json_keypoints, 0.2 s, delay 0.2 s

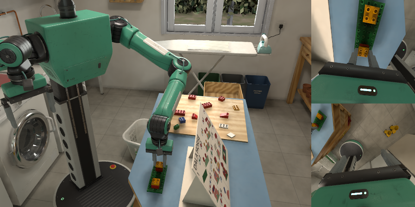R 446 -369 412, 0 0 -100, 0 -100 0, 110. L 598 30 43, -1 0 -100, -82 -57 0, 31. Base. Camera 1193 -569 840, -62 60 -50, 71 71 -2
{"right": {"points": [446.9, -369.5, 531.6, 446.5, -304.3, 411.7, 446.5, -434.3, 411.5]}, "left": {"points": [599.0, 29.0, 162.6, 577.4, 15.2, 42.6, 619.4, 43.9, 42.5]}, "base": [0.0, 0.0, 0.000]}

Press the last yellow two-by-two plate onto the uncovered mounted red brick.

{"right": {"points": [445.3, -369.3, 532.2, 445.1, -304.2, 412.2, 445.1, -434.2, 412.1]}, "left": {"points": [598.3, 29.1, 165.1, 580.8, 17.9, 45.2, 614.8, 41.2, 45.1]}, "base": [0.0, 0.2, 0.000]}
